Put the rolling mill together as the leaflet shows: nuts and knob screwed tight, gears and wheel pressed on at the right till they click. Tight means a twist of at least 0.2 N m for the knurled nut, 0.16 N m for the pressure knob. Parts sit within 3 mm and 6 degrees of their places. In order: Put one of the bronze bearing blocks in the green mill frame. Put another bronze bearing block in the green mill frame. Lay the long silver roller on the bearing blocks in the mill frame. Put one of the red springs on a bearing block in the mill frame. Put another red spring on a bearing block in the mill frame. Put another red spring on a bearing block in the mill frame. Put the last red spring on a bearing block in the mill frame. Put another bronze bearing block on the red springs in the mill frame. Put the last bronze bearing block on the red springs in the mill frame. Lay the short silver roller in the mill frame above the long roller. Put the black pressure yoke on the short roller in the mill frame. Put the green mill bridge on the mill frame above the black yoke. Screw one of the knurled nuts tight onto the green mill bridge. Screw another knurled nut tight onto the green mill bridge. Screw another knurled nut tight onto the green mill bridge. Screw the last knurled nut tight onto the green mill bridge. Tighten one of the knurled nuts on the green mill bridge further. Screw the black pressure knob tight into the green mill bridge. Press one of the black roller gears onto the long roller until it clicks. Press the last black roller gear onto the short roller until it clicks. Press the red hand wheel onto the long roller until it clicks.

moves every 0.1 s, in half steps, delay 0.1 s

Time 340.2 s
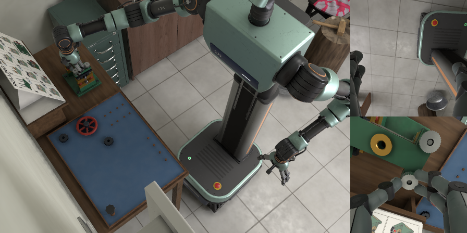C562 R395866498500600500581500441016t500482644i512516646m488515645e471800524 L618902395500600500432500573126t500575645i512426647m488426647e673798430

R504496500500618500500m500492497
R504498500500614500500m500492497
R504498498500614500500t500511496i500491497m500493498
R504496498500616500500i500492497m500494498
R504496498500616500500t500510496
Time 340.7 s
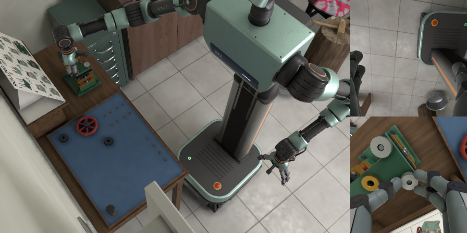C562 R396866499500600500498500400016t500482644i512515646m488514645e471800524 L619903394500600500432500573126t500575645i512426647m488426647e673798430

R504498498500614500500t500510497i500493498
R504498496500616500500t500509497m500495498
R504498496500616500500
R504498496500614500500i500494498m500496499
R504498496500616500500t500508497
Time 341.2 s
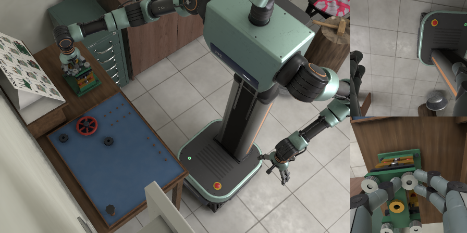C562 R396866499500600500411500454016t500482645i512516646m488515645e471800524 L619903395500600500432500573126t500575645i512426647m488426647e673798430

R502498496500614500500
R502498496500618500500
R502498496498616500500t500507498i500494498
R500498496498616500500
R500498496500616500500
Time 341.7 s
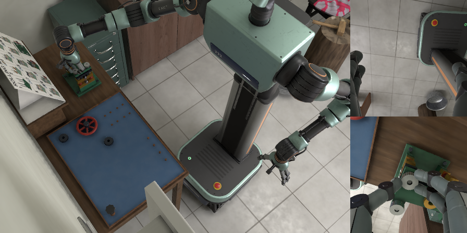C562 R396866498500600500417500555016t500482645i512516646m488516646e471800524 L619903395500600500432500573126t500575645i512426647m488426647e673798430

R500498496500614500500
R500498496500614500500t500506498i500494498
R500498498500618500500t500503499i500497499m500498499
R500498498500616500500t500499500i500499500m500499500
R500498498500574500500t500498500i500501500m500501500
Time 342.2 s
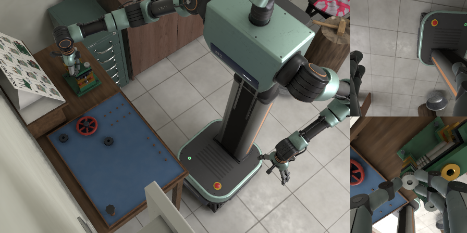C562 R396866498500600500508500600017t500482645i512517646m488516646e471800523 L619903395500600500432500573126t500575645i512426647m488426647e673798430

R502498498500484500500t500497500i500502500m500503500
R504498498500414500500t500496500i500504500m500504500
R504498500500388500500t500498500
R502498500500386500500t500499500
R502498500500384500500i500501500
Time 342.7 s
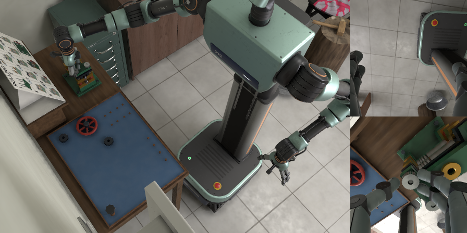C562 R396866498500600500488500599025t500478645i512521647m488520646e471800523 L619903394500600500432500573126t500575645i512426647m488426647e673798430

R504498500500386500500t500499500i500501500m500501500
R504498502500384500500
R502496502500384502500m500501500
R502496502498386502500t500499500i500501500m500501500
R502498502500384500500
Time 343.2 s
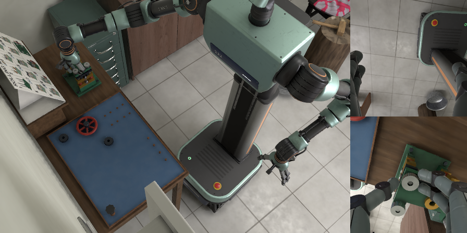C562 R396866498500600500404500528027t500477645i512522647m488521646e471800524 L619903394500600500432500573126t500575645i512426647m488426647e673798430

R502498502500384500500
R502498500500386500500
R502498502500386500500
R502498502500384500500
R500496500500386500500
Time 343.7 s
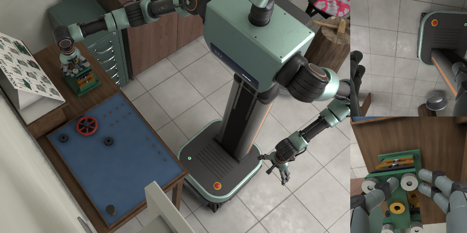C562 R396866498500600500430500429028t500477645i512523647m488522646e471800524 L619903394500600500432500573126t500575645i512426647m488426647e673798430

R500496500500386502500
R500498500500386502500
R502498500500384500500
R500498500500384500500
R500498500500384500500
